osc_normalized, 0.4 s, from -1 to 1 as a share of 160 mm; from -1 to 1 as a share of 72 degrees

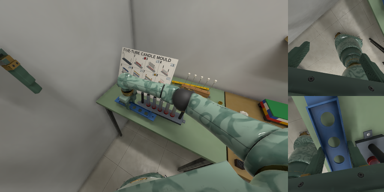R 538 -9 862, 0 -2 -100, 73 -69 1, 48. L 384 287 1204, 0 1 -100, 0 -100 -1, 110. Base. Camera 142 -16 1378, 66 -14 -74, -21 -98 0

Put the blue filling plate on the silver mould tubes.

[-0.022, -0.120, 0.526, 0.000, 0.000, 0.000, 0.25, 0.000, 0.000, 0.000, 0.000, 0.000, 0.000, -1.00, 0.000, 0.000, 0.000]
